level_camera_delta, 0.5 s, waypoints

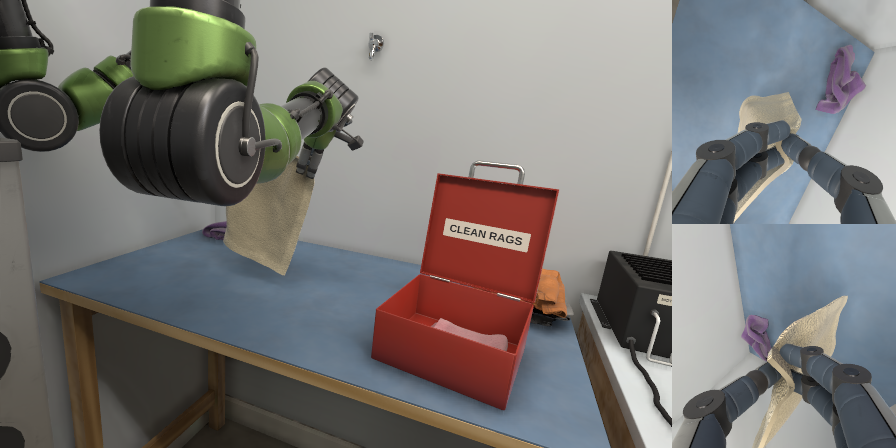R -52 107 861, -23 77 59, -18 57 -80, 0, tips 0 -8 145, 12 5 148, -12 4 147. L -253 18 942, -6 96 27, 6 -27 96, 0, tips 0 7 145, 12 -4 147, -12 -3 147. Base. Camera 397, 2 25 97, 100 -7 0

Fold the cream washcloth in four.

R541501482469493479500t500525485i500477487m500480489 L524541475490513492501t500475485i500520489m500521488 B500500500
